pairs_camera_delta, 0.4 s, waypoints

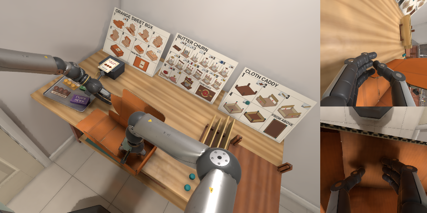R -133 216 828, -19 51 84, -91 -40 4, 40, tips 0 -29 145, 23 28 147, 0 28 146, -23 28 147. L -259 -38 914, 65 56 52, 60 5 -79, 0, tips 0 7 144, 23 -2 146, 0 -8 147, -23 -2 145. Base. Camera 828, 19 -58 -79

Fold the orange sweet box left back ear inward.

R: position x=-2 y=+7 z=+7 rotation rx=+0.3 ry=-0.2 rz=-0.4 grip=-1 thumb thumb_x=+0 thumb_y=+0 thumb_z=+0 index index_x=+0 index_y=+2 index_z=+1 middle middle_x=+0 middle_y=+0 middle_z=+1 ring ring_x=+0 ring_y=+0 ring_z=+0 | L: position x=-22 y=+30 z=+34 rotation rx=-3.1 ry=-11.3 rz=+10.6 thumb thumb_x=+0 thumb_y=-2 thumb_z=-1 index index_x=+0 index_y=-1 index_z=+0 middle middle_x=+0 middle_y=+4 middle_z=-2 ring ring_x=+0 ring_y=+0 ring_z=+0 | base forward=+0 left=+0 turn_left=+0.0
